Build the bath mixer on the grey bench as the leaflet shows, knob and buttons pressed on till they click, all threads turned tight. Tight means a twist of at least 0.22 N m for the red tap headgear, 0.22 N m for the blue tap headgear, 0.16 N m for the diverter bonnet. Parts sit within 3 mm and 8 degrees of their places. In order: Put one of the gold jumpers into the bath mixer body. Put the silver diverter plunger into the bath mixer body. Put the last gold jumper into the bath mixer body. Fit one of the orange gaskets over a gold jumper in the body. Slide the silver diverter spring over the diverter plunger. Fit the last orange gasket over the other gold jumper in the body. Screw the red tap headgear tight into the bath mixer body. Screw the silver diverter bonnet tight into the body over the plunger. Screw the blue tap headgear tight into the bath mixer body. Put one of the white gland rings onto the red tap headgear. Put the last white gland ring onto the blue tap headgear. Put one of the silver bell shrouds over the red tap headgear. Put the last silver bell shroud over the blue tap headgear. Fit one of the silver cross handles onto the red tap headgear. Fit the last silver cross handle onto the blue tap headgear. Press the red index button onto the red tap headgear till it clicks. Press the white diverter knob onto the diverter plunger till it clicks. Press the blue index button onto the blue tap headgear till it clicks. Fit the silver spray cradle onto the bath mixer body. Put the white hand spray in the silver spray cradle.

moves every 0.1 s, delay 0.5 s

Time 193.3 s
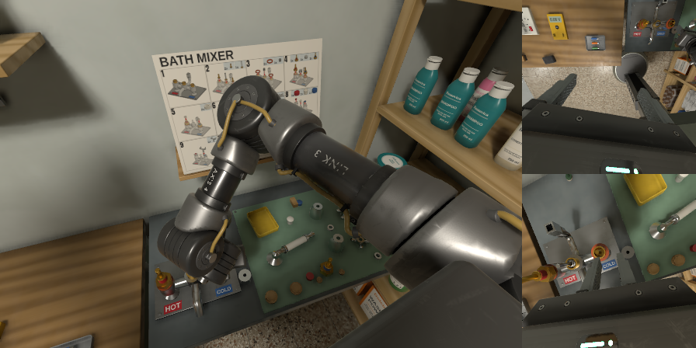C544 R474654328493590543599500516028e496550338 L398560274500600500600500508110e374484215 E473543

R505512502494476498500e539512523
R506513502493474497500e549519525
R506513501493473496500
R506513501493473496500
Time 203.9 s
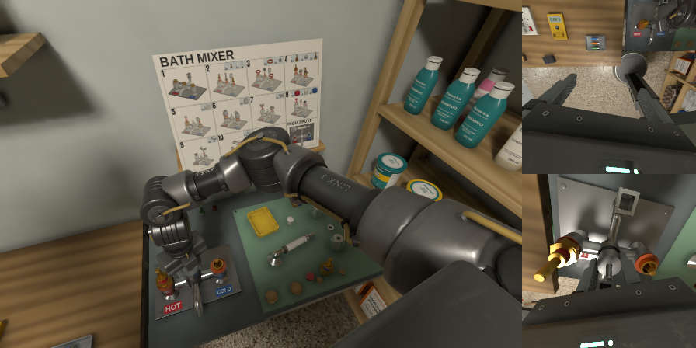C544 R449667326500600500589500545038e502574339 L398560274500600500600500508110e374484215 E473543

R499500498500553500500e497499499
R498500498500554500500e498500499
R498500498500553500500e498499499
R498500498500553500500
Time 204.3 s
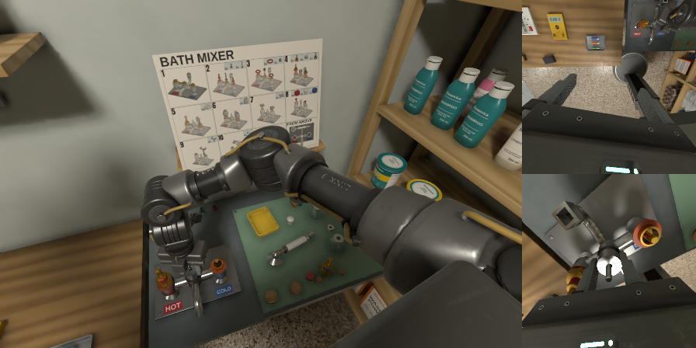C544 R449667326500600500597500476038e503574339 L398560274500600500600500508110e374484215 E473543

R498500499500553500500e498500499
R498500499500554500500e497499499
R498500499501554500500e498498499
R498500499501553500500
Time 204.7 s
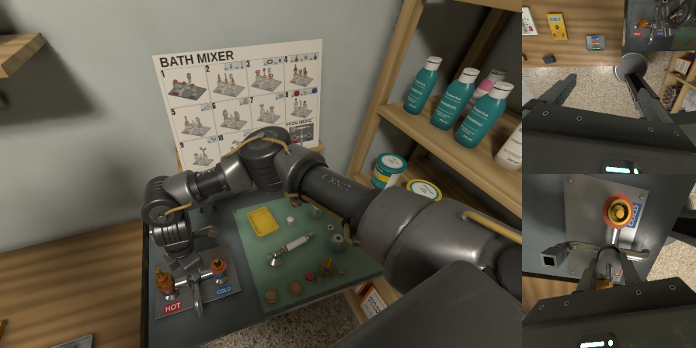C543 R449667326500600500542500409038e503574340 L398560274500600500600500508110e374484215 E473543

R498500500501550500500
R498500500500531500500
R498500500500512500500e498500499
hold
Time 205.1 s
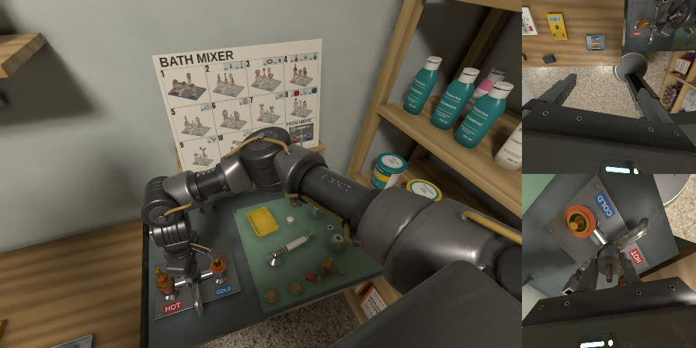C543 R449667326500600500474500403038e503574340 L398560274500600500600500508110e374484215 E473543

hold
R499500500500500500500
hold
hold
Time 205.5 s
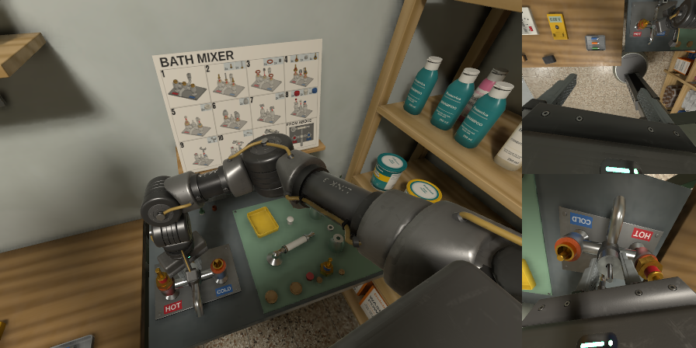C543 R449668326500600500425500434038e503577339 L398560274500600500600500508110e374484215 E473543

hold
R499500500500499500510
R499500500500499500508
hold
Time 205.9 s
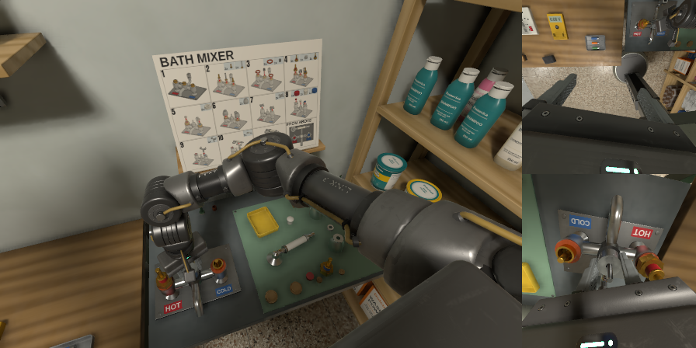C543 R449667326500600500424500435038e503577339 L398560274500600500600500508110e374484215 E473543

hold
R501500500500498500500
R500500500501481500500
R500500500501461500500
R499500500500449500500
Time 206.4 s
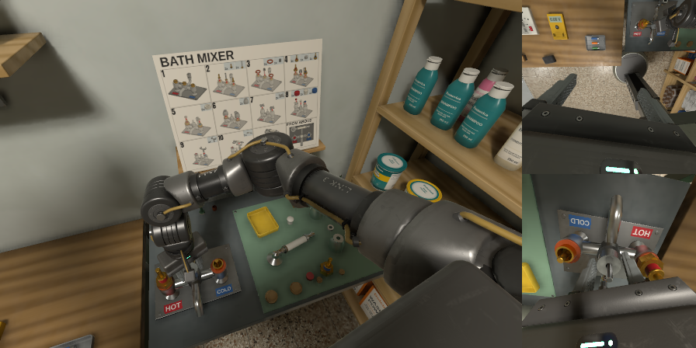C543 R449667326500600500425500434046e503577339 L398560274500600500600500508110e374484215 E473543

R499499500500447500500e495485501
R500499499500447500500
R500499500500446500500
R500500500500447500500e494485499
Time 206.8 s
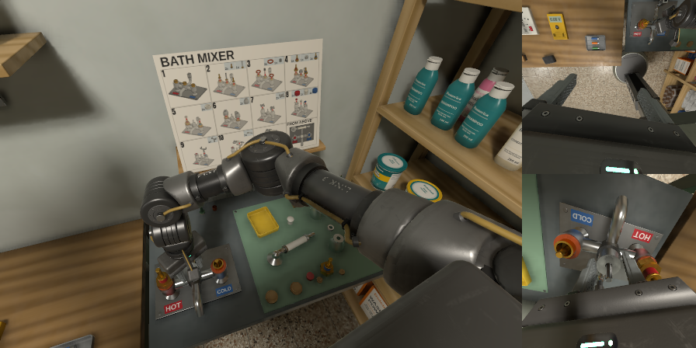C543 R449668326500600500446500416046e503575339 L398560274500600500600500508110e374484215 E473543

R500500500500447499500
R500500500500446499500
R500500500500447500500e493483497
R500499500500447500500
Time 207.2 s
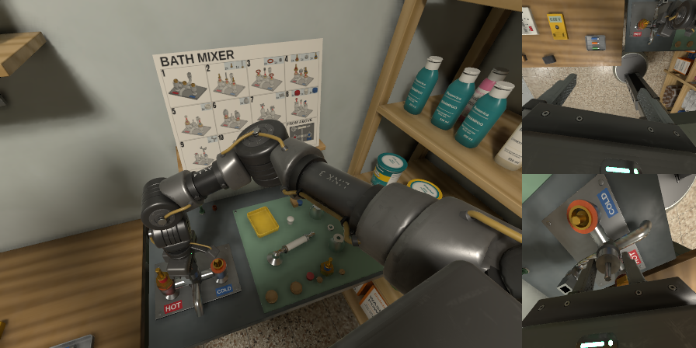C543 R449667326500600500523500403046e501569339 L398560274500600500600500508110e375484215 E473543

R500499500500447500500
R501500500500446500500e498494499
R501500500500448500500e502500501
R500500500500448500500
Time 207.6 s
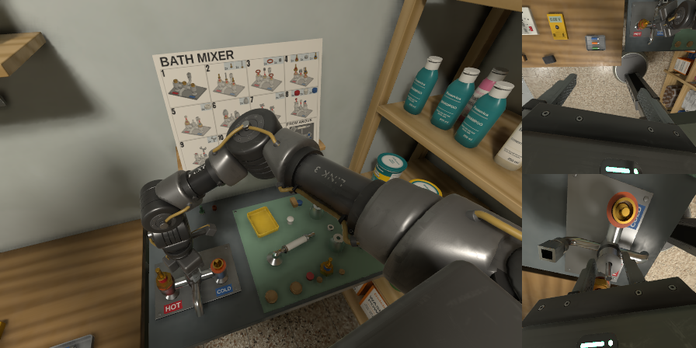C543 R449668326500600500586500448046e497563338 L398560274500600500600500508110e375484215 E473543

R500500500500447499500e500500499
R500500500500446499500e501503500
R500500500500447500500e499500500
R500500500500447500500e501498500
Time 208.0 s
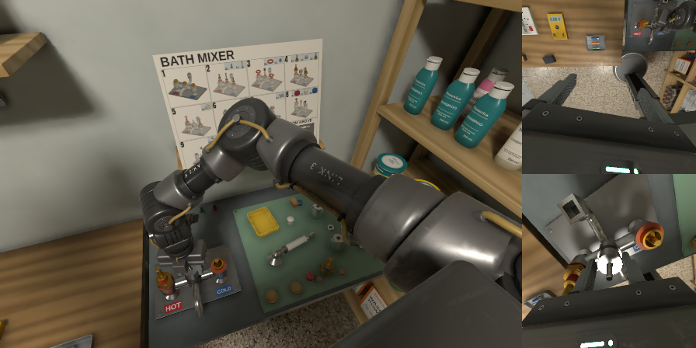C543 R449667326500600500597500524046e496559337 L398560274500600500600500508110e375484215 E473543

R501500499500447500500e501502501
R501499500500447500500e499498500
R500500500500447500500e500499500
R500500500500446499500e501502500
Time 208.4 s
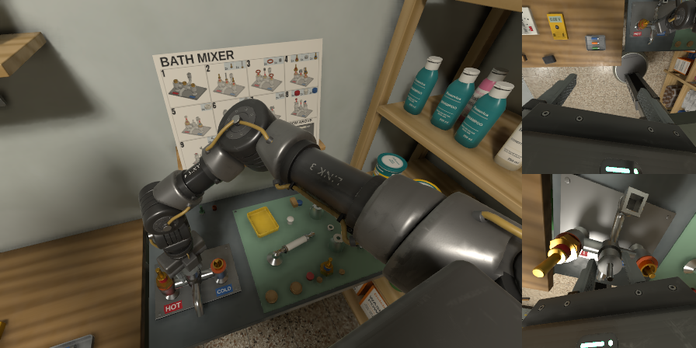C543 R449668326500600500551500586046e495559337 L398560274500600500600500508110e375484215 E473543

R500500500500446499500e501502500
R500500500500447500500e499500500
R500500500500447500500e499500500
R500500500500447500500
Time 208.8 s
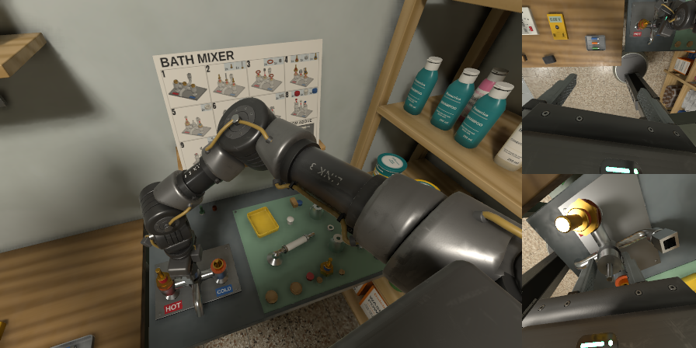C543 R449668326500600500475500597046e495559337 L398561274500600500600500508110e374484215 E473543

R500500500499449500500e495491497
R500499500500464499500
R500499500500485500500
hold
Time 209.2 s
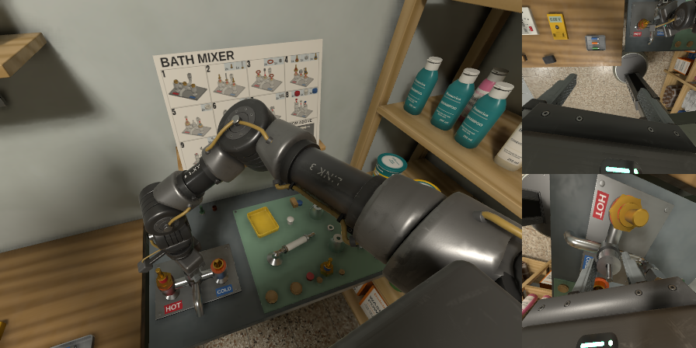C543 R449668326500600501413500549046e495559337 L398561274500600500600500508110e374484215 E473543

R501500501500501500482
hold
R500500500
R500500499500500500500
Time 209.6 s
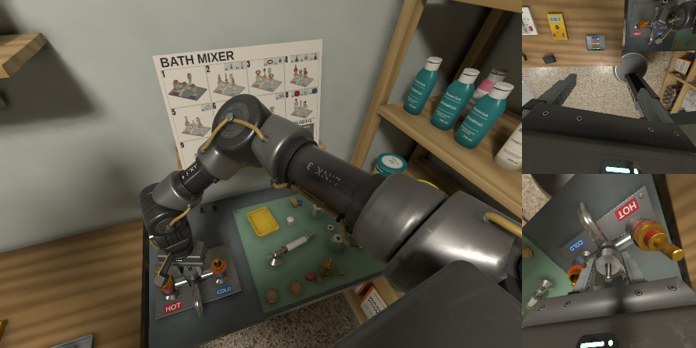C543 R449668326500600500400500499046e494556336 L398561274500600500600500508110e374484215 E473543

R499500499500501500500
R499500499500518500500
R499500499500540500500
R499500499500553501500
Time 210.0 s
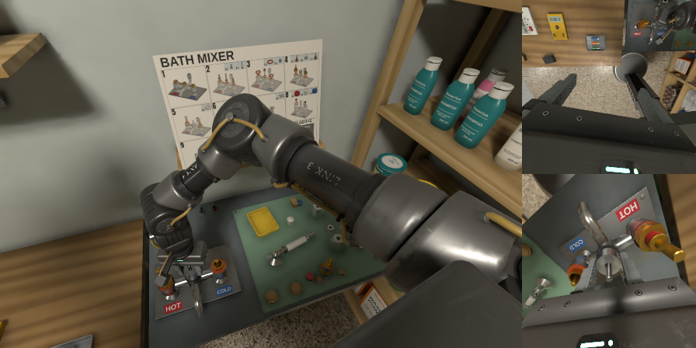C543 R449668326500600500400500500038e494556336 L398561274500600500600500508110e374484215 E473543

R499500499500555501500
R499500499500556500500
R499500499500556501500
R499500499500556501500
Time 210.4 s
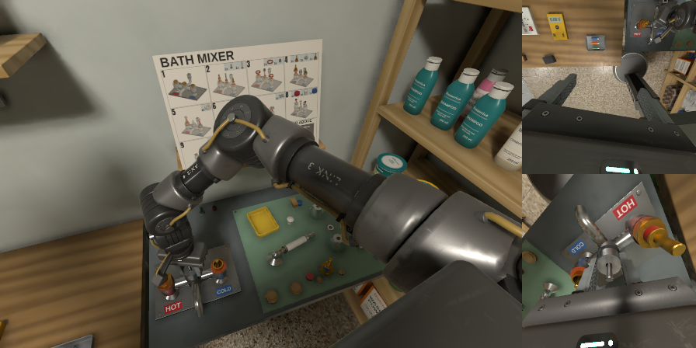C544 R449668326500600500407500537038e495559337 L398561274500600500600500508110e374484215 E473543

R499500499500556501500
R499500499501557501500
R499500499501556500500
R499500499501556500500
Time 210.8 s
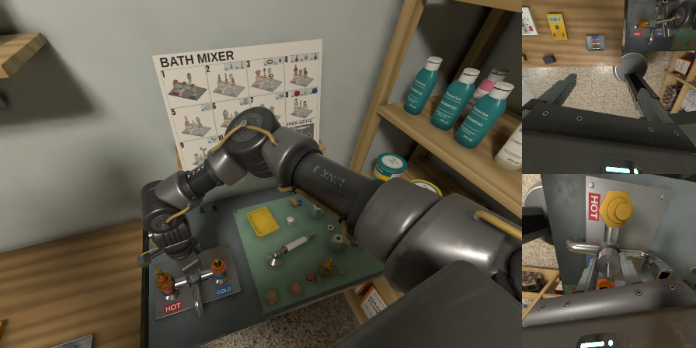C544 R449668326501600500463500593038e498565338 L398561274500600500600500508110e374484215 E473543

R499500499501556501500e502508500
R499500499501556501500e500503500
R499500499501555500500e498500499
R499500499500556500500e498500499
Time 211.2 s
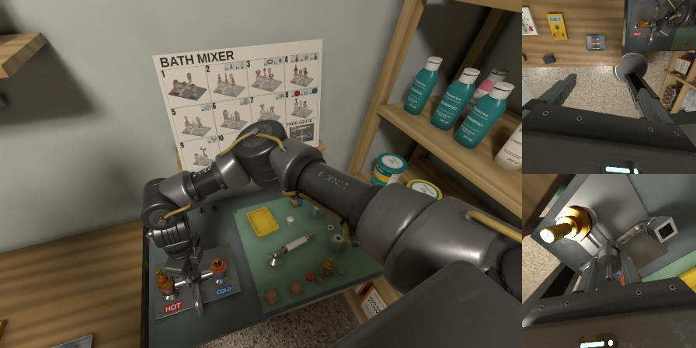C544 R449668326501600500535500594038e501572339 L398561274500600500600500508110e374484215 E473543

R499500499500556500500e500499500
R499500499500556500500e500499500
R499500499500555500500e499503499
R499500499500556500500e499502499
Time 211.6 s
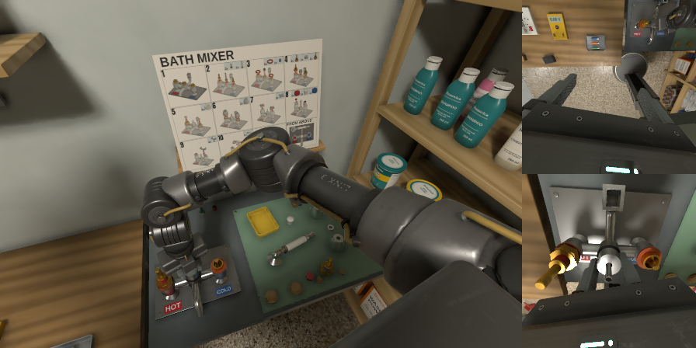C543 R449668326500600500592500539038e502574339 L398560274500600500600500508110e374484215 E473543

R499500499500556500500e499502499
R499500499500555500500e500499500
R499500499500556500500e500499500
R499500499500556500500e501501500
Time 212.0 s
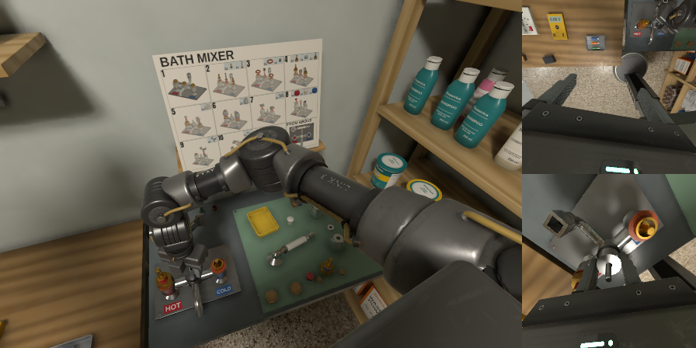C543 R449668326500600500591500459038e502574339 L398560274500600500600500508110e374484215 E473543

R499500499500555500500e498500499
R499500499500555500500e499502499
R499500499501555500500e500502499
R499500499501555500500e500502499
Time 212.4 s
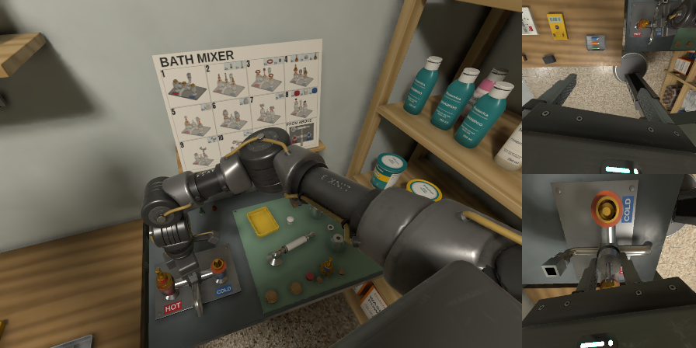C543 R449668326500600500531500405038e502574339 L398560274500600500600500508110e374484215 E473543

R499500499500554500500
R499500499501537500500
R499500499501514500500
R499500499500503500500
